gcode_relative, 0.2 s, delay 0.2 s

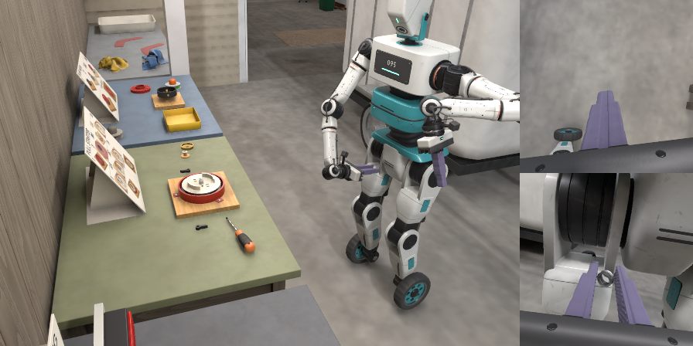R 83 -86 702, -98 0 -19, 0 100 0, 25. L 300 467 980, -6 37 -93, 99 17 0, 0. Base. Camera 1423 1316 1745, -40 -77 -50, -89 46 0

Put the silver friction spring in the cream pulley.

T1 G91 G1 X31.0 Y-5.5 Z8.4 A-0.4 B-3.0 C-0.6 S11.4
T2 G91 G1 X0.0 Y0.0 Z0.0 A0.0 B0.0 C0.0 S0.3
